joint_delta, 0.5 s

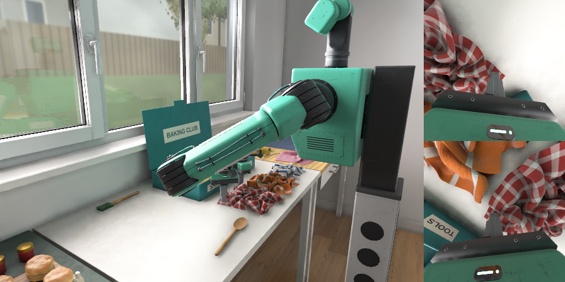R joints 73 24 -106 112 66 -76 38, 429 -36 25, 0 0 -100, -82 57 0, 0. L joints 54 39 -85 119 57 -87 35, 417 125 25, 0 -1 -100, 71 71 -1, 0. Torso joints 689. Base. Camera -171 1051 543, 56 -80 -24, -82 -57 0

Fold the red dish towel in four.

R513506511515515487502500 L511504510516517484505500 B500500500
